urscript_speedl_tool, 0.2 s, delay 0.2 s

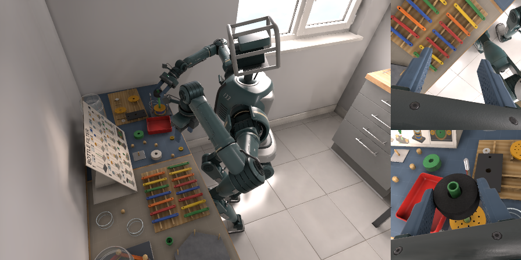R -203 815 1173, -63 52 -57, -67 0 74, 53. L -32 637 647, -13 99 11, 64 0 77, 59. Base. Camera 979, 1 69 72, 100 -2 0

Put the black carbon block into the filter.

speedl(in_tool([-0.126, 0.002, 0.073, 0.00, 0.00, 0.00]), a=5) # right
rq_move(139) # right
speedl(in_tool([0.000, 0.000, 0.000, 0.00, 0.00, 0.00]), a=5) # left
rq_move(119) # left
set_base([0.000, 0.000, 0.00])
